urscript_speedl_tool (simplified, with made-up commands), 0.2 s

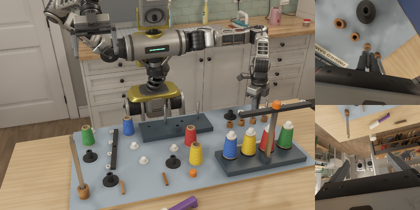R -204 295 861, 16 70 -70, 98 0 22, 110. L 414 677 1122, 0 100 0, 73 0 68, 11. Base. Camera 1652, -2 50 87, 100 4 0

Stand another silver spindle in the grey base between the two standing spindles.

right: speedl(in_tool([0.000, 0.000, 0.000, 0.00, 0.00, 0.00]), a=5)
right: rq_move(0)
left: speedl(in_tool([0.000, 0.001, -0.144, 0.00, 0.00, 0.00]), a=5)
left: rq_move(255)
set_base([0.000, 0.000, 0.00])
